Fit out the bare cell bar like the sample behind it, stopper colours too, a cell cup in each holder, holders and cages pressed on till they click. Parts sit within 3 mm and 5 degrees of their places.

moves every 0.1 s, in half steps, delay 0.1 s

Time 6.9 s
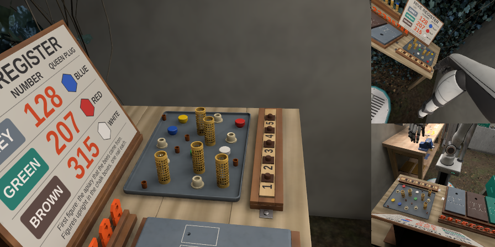C530 R610548432499600500404499526136t521485675i530648677m506649678r482650673l460647646e637489327

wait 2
Ri501500500m501500500r500485502l500497502
Ri503500500m502500500r501441491l502469509
Rm503500500r502417458l509424494
Ri502501500r503432425l510415454
Rr502471436l506448436
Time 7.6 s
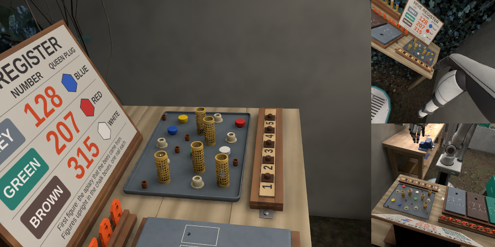C530 R610548432499600500404499526136t521485675i533648677m508649678r484571644l467585649e637489327

Ri501500500r501495468l501487452
Rr501500493l500502483
Ri500499500r501500497l501502492
R490504503t500506502i500494501m500494500
R479510509t500511501i500490500m500488500
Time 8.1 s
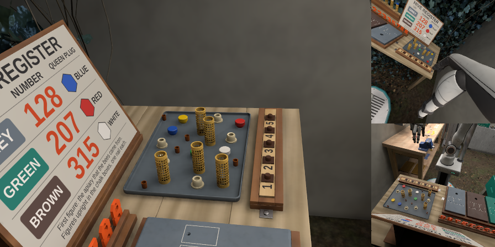C530 R610548433499600500404499526136t521484675i533644679m509649678r486557594l470555586e637489327

R460522518t500511501i501494499m500488500
R441534525t500511500m500488500
R424542532500502500500t500511500i500494499m500488500
R414546535t500512500i500490500m500488500
R411548538t500511500i500490500m500488500
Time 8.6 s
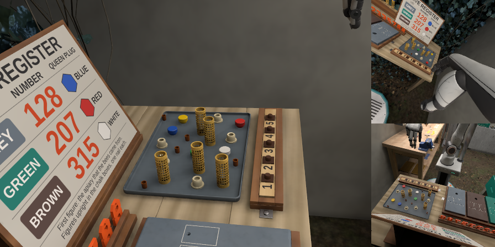C530 R596557439501600498404501527105t522503677i534631678m509628678r486557593l470555585e640488333

R411548538505502503500t500511500i500489500m500488500
R409548538t500510500i500490500m500488500
R409550538505502503500t500510500i500489500m500488500
R411548538t500509500i500489500m500488500
R411548538t500509500i500488500m500488500
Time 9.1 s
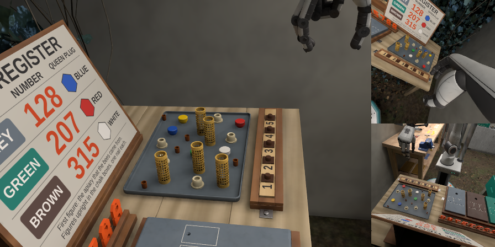C530 R571570449502600498404502528069t522520677i534613678m509609678r486557593l470555585e640486350

R420544534505502503500t500509500i500487500m500488500
R427540529t500510500i500487500m500488500
R445528522t500510500i500486500m500489500
R464518516503502504500t500511500i500493500m500495500
R481508507t500511500i500493500m500497500
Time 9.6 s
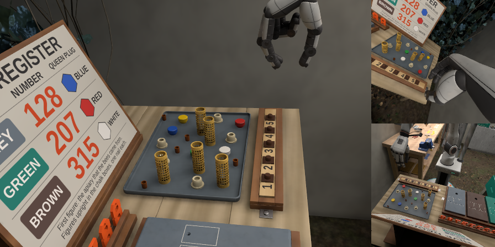C530 R552581457502600499404502529034t522535677i534592679m509590678r486557593l470555585e632487366

Rt500503499i500496499m500497499
R500498498503500504500t501511496i499491497m500492497r499501497l500501497
R502498500t500503500i500499500m500499500r499500500l501500500
Rt500509498i499497499m500498499r500500499l500500499
Rt501516496i499493498m500494498r500501497l500500497
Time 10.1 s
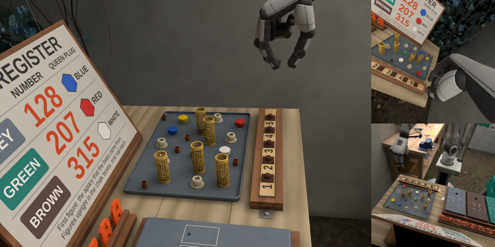C530 R550581458500600500404500530017t522547675i533585677m509585677r486557592l470556584e631487367

Rt499498501i500501501m500502501r500500501l500500501
Ri501506502m500505502
Rr500500503
Rt500496501
hold
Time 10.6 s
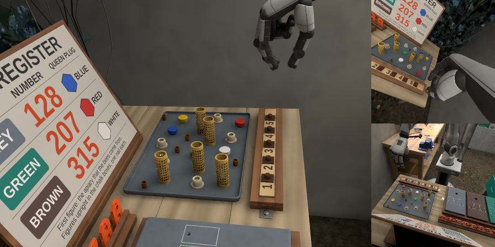C530 R550581458500600500404500530020t521546676i534588678m509587678r486557594l470556585e631487367

R502498498
hold
R502498498
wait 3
Re502506498
R500496500e501516496
Re503524493
Re505530491
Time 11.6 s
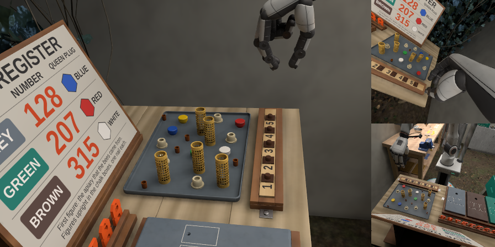C530 R551581458500600500404500530021t521546676i534588678m509587678r486557594l470556585e631489366

R502498498e505532491
Re503528493
R502500500e502522498
R500500500e500514500
hold
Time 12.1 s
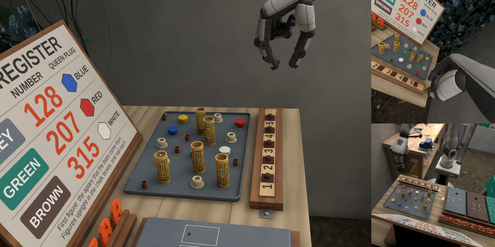C530 R551581458500600500404500530021t521546676i534588678m509587678r486557594l470556585e632496365

hold
hold
hold
R490494500500502500500
R472488502500504500500
R445496508502506502500
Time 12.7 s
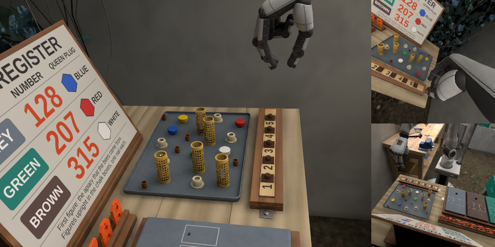C530 R549580458500600500405500531021t521546676i534588678m509587678r486557594l470556585e632497365

R421510510502508502500
R405524512501510504500
R401530513503512506500
R397536513503512506500
R404540510503510506500
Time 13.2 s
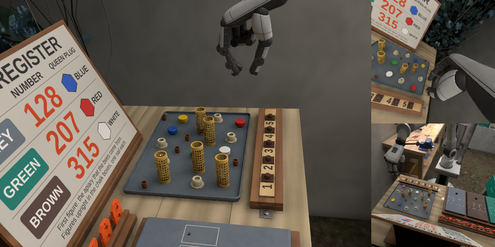C530 R526585461499600500408499539021t521546676i534588678m509587678r486557594l470556585e623500373

R420550508503508506500
R442554505503506506500
R470544502503504504500
R492532501
R502516498
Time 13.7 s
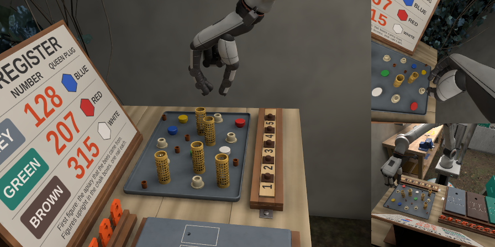C530 R510598463498600500410498544021t521546676i534588678m509587678r486557594l470556585e611505382

hold
hold
hold
hold
R504512499502500502500
R508528501
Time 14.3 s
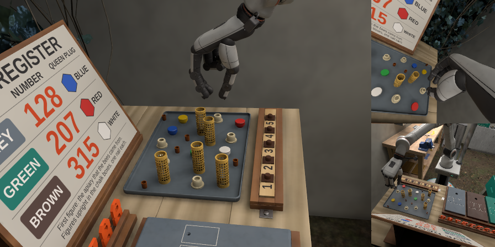C530 R510600463496600501410496544021t521546676i534588678m509587678r486557594l470556585e611505382

R508546501
R506552501
R504552499
R502542498
R502530498
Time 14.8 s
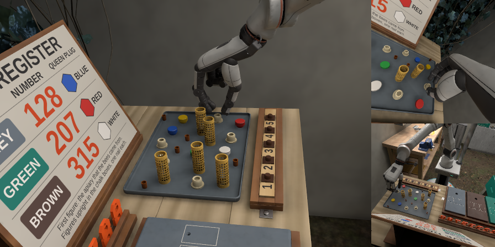C530 R511613464496600502410496544021t521546676i534588678m509587678r486557594l470556585e609507384

R502520498
hold
hold
hold
Rt500505500i500494500m500495500
hold
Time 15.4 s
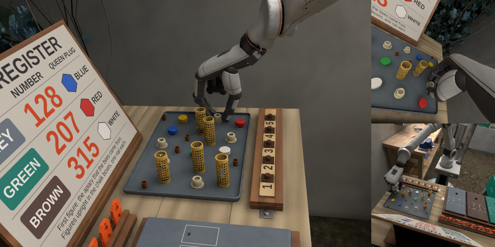C530 R511617464496600502410496544021t521546676i534588678m509587678r486557594l470556585e608508385

Rt500505500i500494500m500495500
Rt500499500i500494500m501500500
Rt500506498i499496498m500497498
Rt502518494i498492496m499492496r500500497l501500497
Rt503524492i498492496m499490496r500500496l501501496
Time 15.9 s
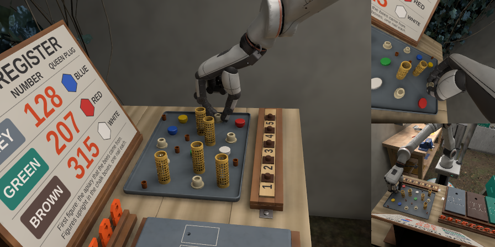C530 R511616464496600502411496544011t521549676i534580678m509583677r486557593l470556585e608508385

Rt503521493r500500496
Ri498491497r500500496l501501496
Rm500491496r500500496
Ri498490496r500501496l500501497
Rt503520493m500490495r500501496l500501497
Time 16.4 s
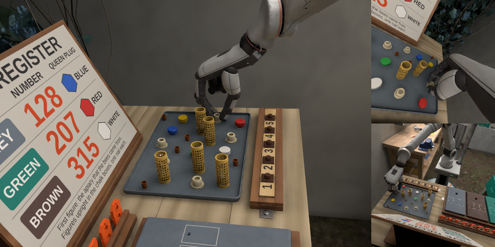C530 R511617464496600502411496544008t521552676i534581678m509582677r486557587l470557578e608508385

Rr500501496l500501497
R504492499t503522492i497490496m499489495r500501496l500501497
R504478497l500501497
R513462494500504502500t503523491i497489496r499502498
R529446490502510502500t504524491r499502498l500501498
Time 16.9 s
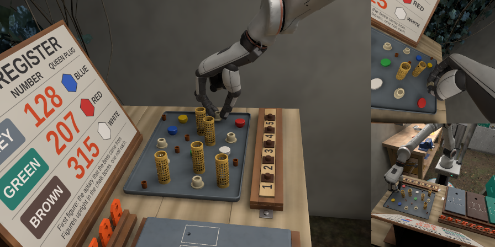C530 R511614463496600502411495545008t521552676i533580677m508582677r486559581l469559573e609507385

R554448482500516500500t504525491i498488496m500488495
R575462473500520498500t504527490i497486495m500487494r500502499
R588476469500524498500
R590486466500526498500
R586496469500526498500
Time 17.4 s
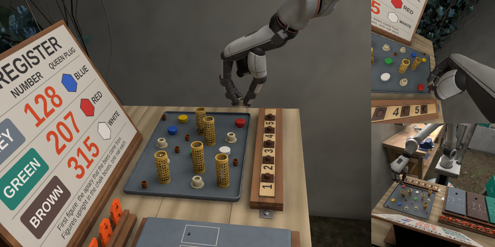C530 R529604458495600503421494560007t521553676i534581678m509582677r486561579l469560572e622499372

R575502475500522498500
R554510482499514496500
R527518490499506496500
R510520497
hold
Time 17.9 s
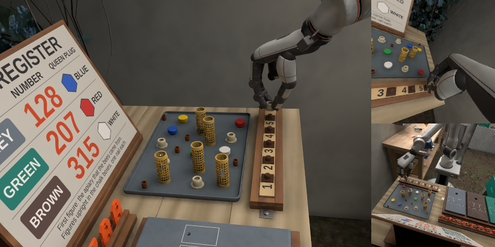C530 R543606453496600504430494571007t521553676i534581678m509582677r486562579l469560572e632496361

hold
R500500498500500498500
R500500498
hold
R502498500
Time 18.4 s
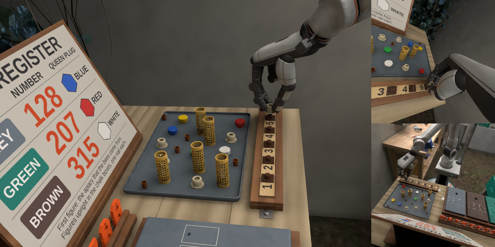C530 R543607453497600504430495571007t521553676i534581678m509582677r486562579l469560572e631496361

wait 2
R500504500
R500508500500500498500
R502512498
R502510498
R502510500
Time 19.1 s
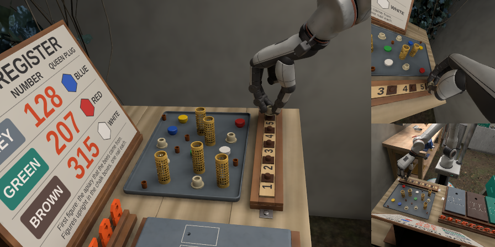C530 R543609453498600504430496571007t521553676i534581678m509582677r486562579l469560572e630496362

R500506500
hold
R502502498
R502500500
hold
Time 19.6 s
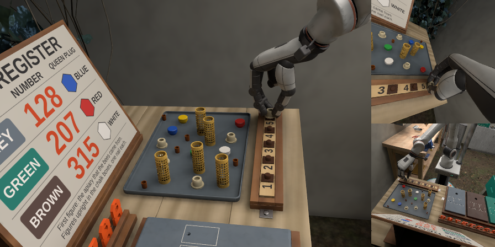C530 R543610453498600504430496571007t521553676i534581678m509582677r486562579l469560572e630497363

hold
R502504500
R502508500
R502510500
R502512498
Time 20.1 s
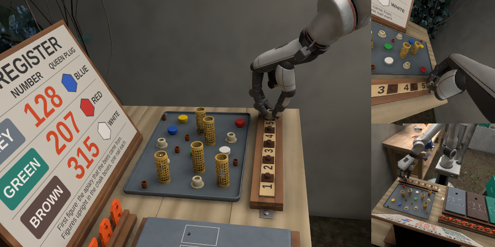C530 R543611453498600504430496571007t521553676i534581678m509582677r486562579l469560572e630497363

R502516498
R502520498
R502522498
R502524500
R502526500
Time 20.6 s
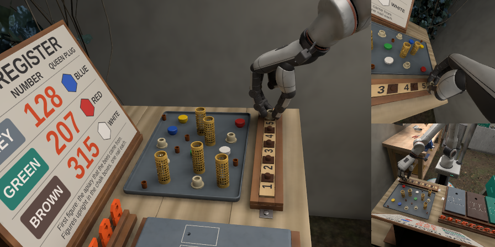C530 R543612453497600505430495571007t521552676i534580678m509581677r486562579l469560572e629497363

R502524498
R502518498
R502512498498500498500
R502504500
R502498500
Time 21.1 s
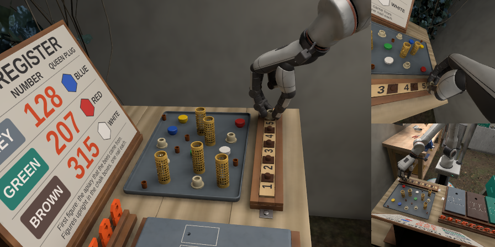C530 R543612453497600505430495571007t521552676i534580677m509581677r486562579l469560572e629497363

R502492500
R502488500
R500488500
hold
hold
